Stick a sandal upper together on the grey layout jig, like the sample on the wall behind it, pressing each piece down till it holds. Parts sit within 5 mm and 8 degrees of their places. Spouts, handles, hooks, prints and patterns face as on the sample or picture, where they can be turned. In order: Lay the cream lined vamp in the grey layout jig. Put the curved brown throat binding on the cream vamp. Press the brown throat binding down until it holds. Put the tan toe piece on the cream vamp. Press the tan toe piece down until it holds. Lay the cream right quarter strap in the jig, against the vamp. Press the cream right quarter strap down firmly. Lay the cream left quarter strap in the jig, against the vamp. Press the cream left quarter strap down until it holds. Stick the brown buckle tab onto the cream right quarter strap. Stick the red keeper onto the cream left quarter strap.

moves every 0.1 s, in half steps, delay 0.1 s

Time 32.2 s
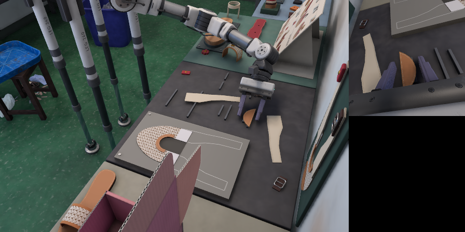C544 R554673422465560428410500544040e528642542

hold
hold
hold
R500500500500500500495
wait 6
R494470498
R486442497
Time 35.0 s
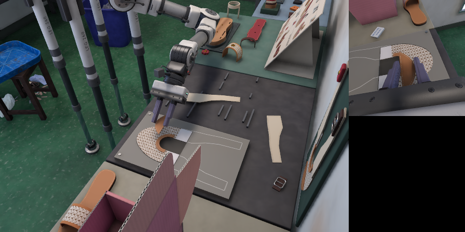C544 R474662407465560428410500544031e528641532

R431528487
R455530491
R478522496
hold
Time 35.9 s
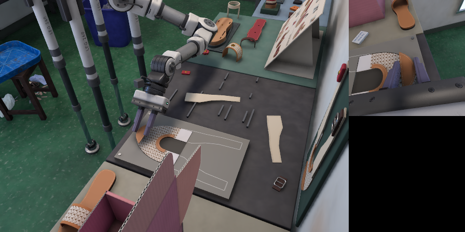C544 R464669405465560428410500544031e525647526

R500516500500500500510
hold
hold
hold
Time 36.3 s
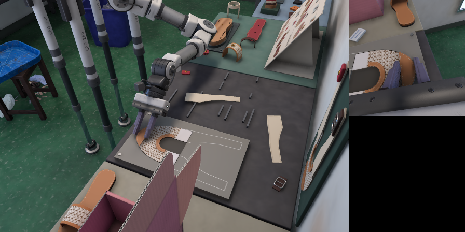C544 R464671405465560428410500544038e525648527

hold
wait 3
R500486500
R502474502500500500460
R502472502
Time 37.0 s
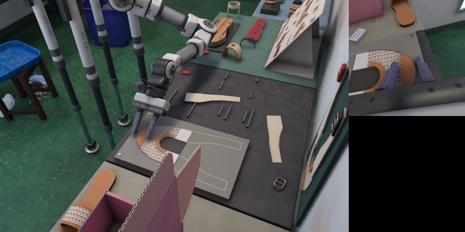C544 R464669405465560428410500544041e526647527

R504484504
R504494504
R506498504
R504506504
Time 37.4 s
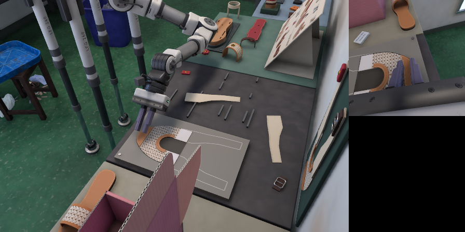C544 R465666406465560428410500544000e526645527

R504514504
R502520502
R502520500
R500520500
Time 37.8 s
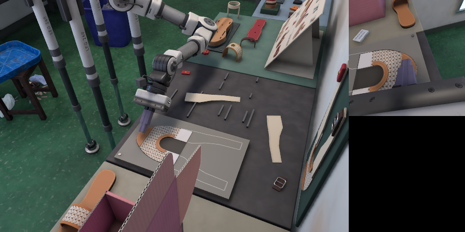C544 R465669406465560428410500544000e526647529

R500520500
R500518500
R500520500
R500522500
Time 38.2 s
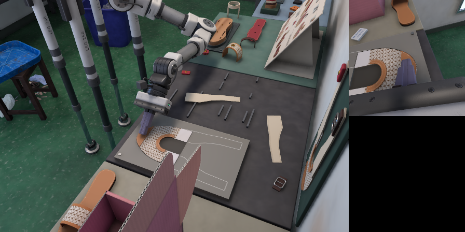C544 R465670406465559427410501544000e525648530

hold
hold
hold
R502490498
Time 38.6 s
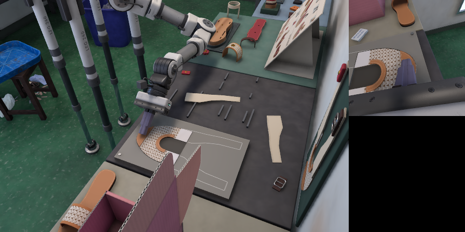C544 R465670407464558427410501544000e525649530

R508462499506498498540
R526442496504498498540
R552448496504496498540
R589468492504496498540
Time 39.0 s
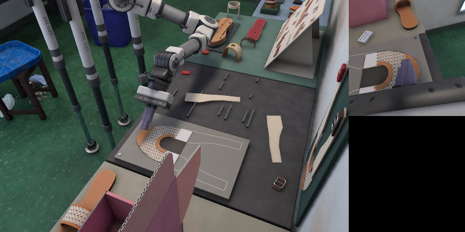C544 R470662406466561428410500543004e528642529

R611486492502494498540
R623494493502494498531
R623498493502494498500
R623500491504494498500
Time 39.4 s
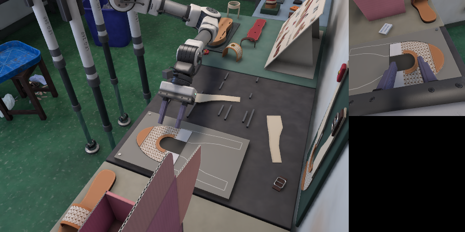C544 R496660404470563428408500539049e530636534

R623502491504494498500
R621502491504494498500
R621500493502494498500
R621502493504494498500
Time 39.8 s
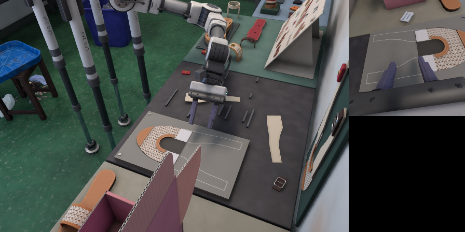C544 R517660402473565429407500536049e531633534

R623502493504494498500
R621502491504494498500
R621502491504494498500
R621502493502494498500
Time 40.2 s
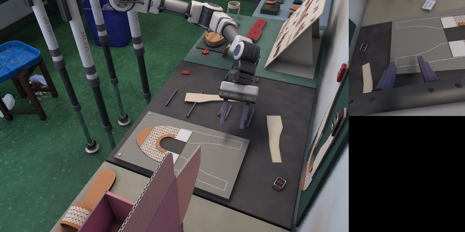C544 R542660400475567430406500533049e532631528

R619508492504494496500
R611518494504492496500
R601526493
R575536495502494498500
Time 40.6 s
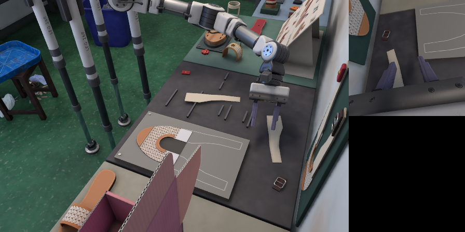C544 R566664399479569431404500529049e532628518

R550536498
R524524500
R510510501
hold
